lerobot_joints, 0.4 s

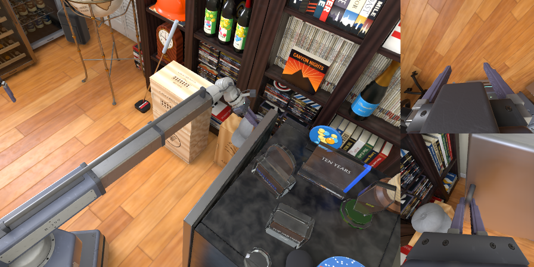R joints 50 231 227 -45 -74 -106, 515 -987 734, -34 -65 -68, -88 47 0, 12. L joints 0 155 187 0 -90 0, 793 169 658, 0 0 -100, 0 -100 0, 80. Torso joints 406. Camera -228 -603 1697, 59 -11 -80, -10 -99 6
{"right_j1.pos": 50.4, "right_j2.pos": 231.0, "right_j3.pos": 227.1, "right_j4.pos": -45.1, "right_j5.pos": -73.6, "right_j6.pos": -105.6, "right_grip.pos": 15, "left_j1.pos": 0.0, "left_j2.pos": 155.0, "left_j3.pos": 187.4, "left_j4.pos": 0.0, "left_j5.pos": -90.0, "left_j6.pos": 0.0, "left_grip.pos": 100, "t1.pos": 406.4}

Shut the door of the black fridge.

{"right_j1.pos": 52.3, "right_j2.pos": 235.7, "right_j3.pos": 231.8, "right_j4.pos": -44.9, "right_j5.pos": -73.1, "right_j6.pos": -106.2, "right_grip.pos": 37, "left_j1.pos": 0.0, "left_j2.pos": 155.1, "left_j3.pos": 187.5, "left_j4.pos": -0.1, "left_j5.pos": -90.0, "left_j6.pos": 0.1, "left_grip.pos": 100, "t1.pos": 406.2}
